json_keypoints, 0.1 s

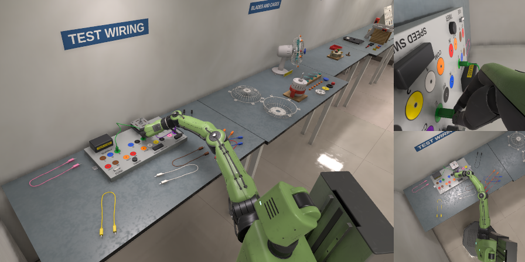R 446 -779 66, 51 -58 -63, 78 62 7, 0, tips 12 40 125, 16 56 127, 6 44 69, -10 41 61. Base. Camera 382 345 957, -15 -78 -61, -99 13 9
{"arm": {"points": [384.7, -709.8, 141.3, 438.6, -785.6, 64.9, 454.2, -773.2, 66.2], "thumb": [12.1, 40.3, 124.6], "index": [15.9, 55.9, 126.6], "middle": [6.2, 43.9, 69.4], "ring": [-10.5, 41.4, 61.5]}, "base": [0.0, 0.0, 0.000]}

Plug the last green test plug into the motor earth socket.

{"arm": {"points": [383.2, -709.5, 136.0, 436.5, -784.8, 58.6, 452.1, -772.4, 59.8], "thumb": [15.5, 49.3, 121.8], "index": [18.0, 44.1, 122.7], "middle": [6.3, 44.1, 68.9], "ring": [-10.5, 41.3, 61.0]}}
